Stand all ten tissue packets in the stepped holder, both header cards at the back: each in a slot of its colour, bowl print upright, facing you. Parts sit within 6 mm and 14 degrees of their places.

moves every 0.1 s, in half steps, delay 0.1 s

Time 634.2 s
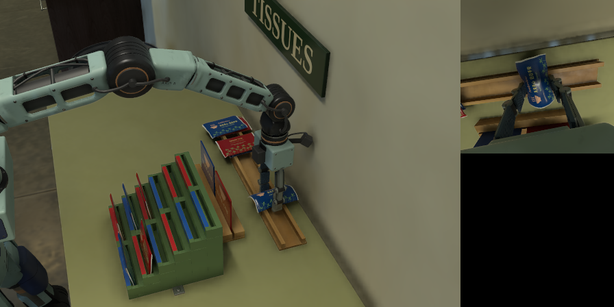C538 R522733503499600500542500409057e448624475

R498478500
R492460500500502500500
R484440500
R474420503
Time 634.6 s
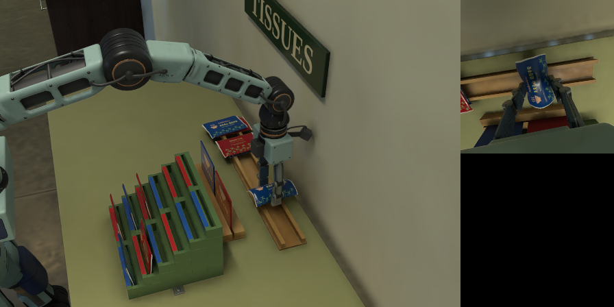C538 R521724503500600500541500409057e446616475

R462408503500502500500
R450406505500504500500
R438410505
R420424508500504502500
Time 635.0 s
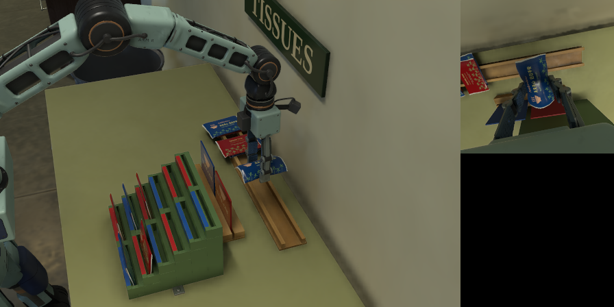C538 R511704504501600500540500408057e437596473

R408438510500506502500e438414485
R400458510500506502500
R394472508500506502500
R394486510500506504500
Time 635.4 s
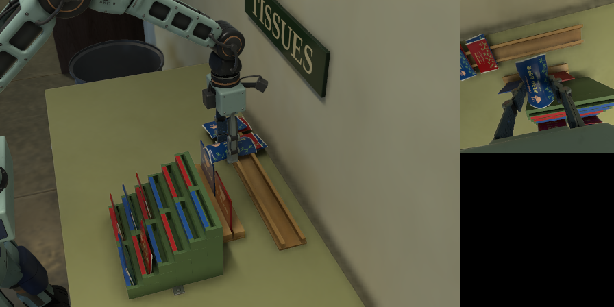C538 R489694506501600501536500407057e422578470

R402494510500506504500
R418502508500504502500
R436504505500504502500
R460510505
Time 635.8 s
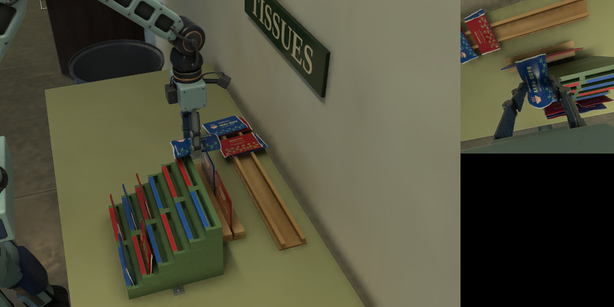C538 R471694508500600501532501405057e411570470

R480512504
R494508500
R498504500
hold
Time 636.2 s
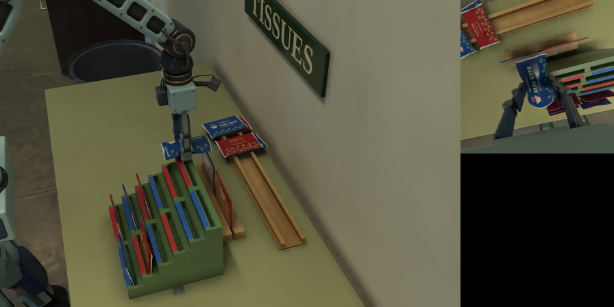C538 R468695508499600501532501405057e410569471

hold
hold
R498506498498500500500
R496512498
R496514500498500498500
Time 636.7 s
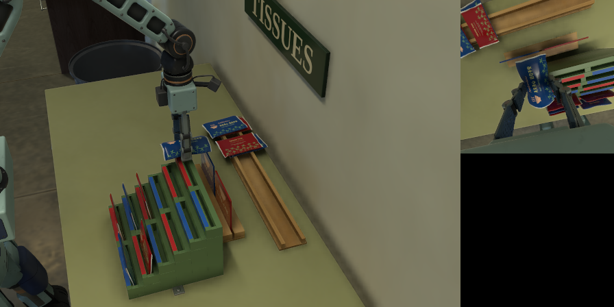C538 R468696508499600500532500405057e411570471

R498510500500500498533
hold
R500502500
hold
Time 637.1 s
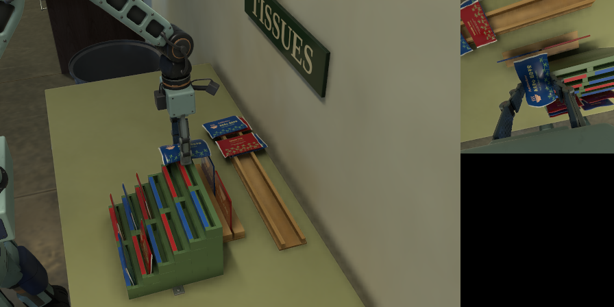C538 R467698508500600500532500405078e411570471

hold
hold
R500500500498500500500
R502498502494500498500
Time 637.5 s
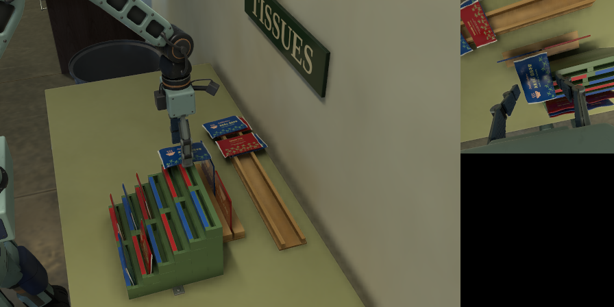C538 R467698508500600500532500405090e411570472

R504496506488500496500
R506494510480500492500
R504494514472500491500
R498494520466502489500
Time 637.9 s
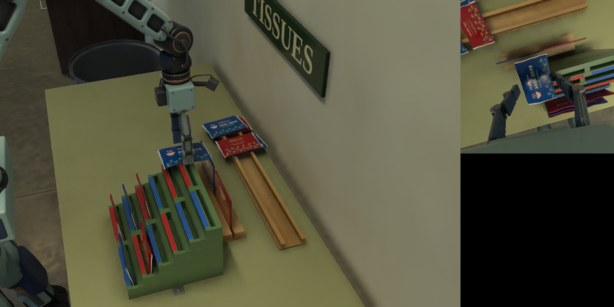C538 R468697509504599488531488406090e410572480

R495498526464502489500
R493500528466500489500
R493500528466498487500
R493500528464498487500
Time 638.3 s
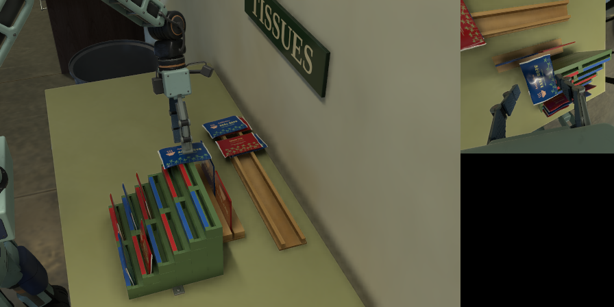C538 R467697515512592463529461412090e408578495

R493500526464500489460
R494508518466500489460
R496514510466500489460
R498516506468500489461
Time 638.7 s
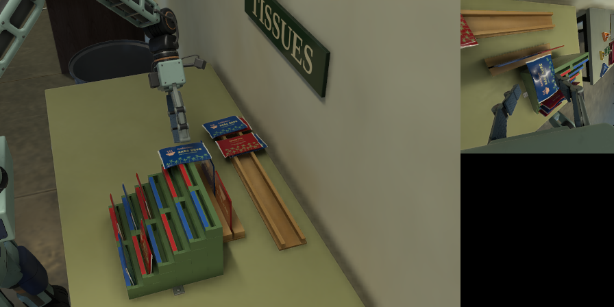C538 R465698520520578440524437426075e407590511

R500516504470500489500
R502512494474500491500
R504508486480500492500
R506504484488500496500
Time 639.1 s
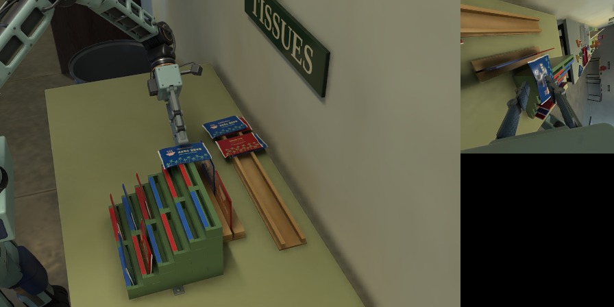C538 R465701520525561425519421442042e406601520

R504502488492498498500
hold
hold
hold
